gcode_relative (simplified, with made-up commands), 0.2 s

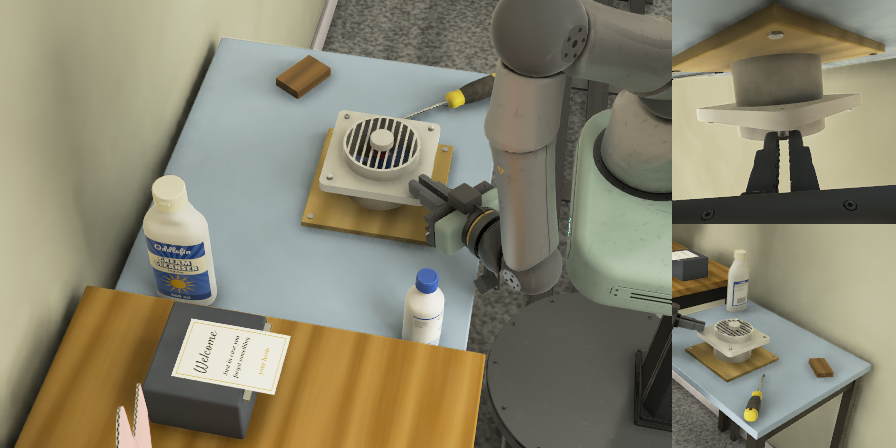R 358 112 828, 73 -65 -20, 66 75 0, 8. Camera 278 1111 1932, 13 -63 -77, -98 -20 0

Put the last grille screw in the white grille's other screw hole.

G91 G1 X0.0 Y0.0 Z-3.1 A0.0 B0.0 C0.0 S0.0
